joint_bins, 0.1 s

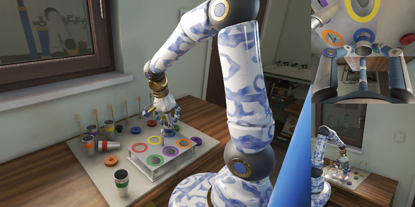R joints -7 10 -9 120 -21 53 44, 414 -84 113, -4 -31 -95, 84 -52 13, 41, tips 0 -30 146, 26 16 146, -22 12 145. Torso joints 430. Base. Camera -76 410 522, 69 -59 -42, -65 -76 0

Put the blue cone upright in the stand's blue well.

128 128 128 129 128 126 129 48 128 128 128 129 129 128 128 128 128 128 128 128 128
